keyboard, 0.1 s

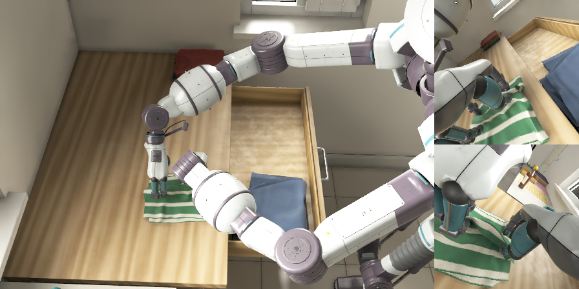R -175 1447 1122, 0 100 -1, -3 -1 -100, 28, tips 21 34 153, 30 82 155, 6 82 154. L -48 1429 1134, 0 100 3, -2 3 -100, 0, tips 22 -51 152, 30 -71 154, 6 -68 153. Base. Camera 1618, 1 74 67, 100 -1 0

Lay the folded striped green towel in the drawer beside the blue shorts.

R> f2 z10 thumb 0 -3 0 index 0 3 0 middle 0 4 0
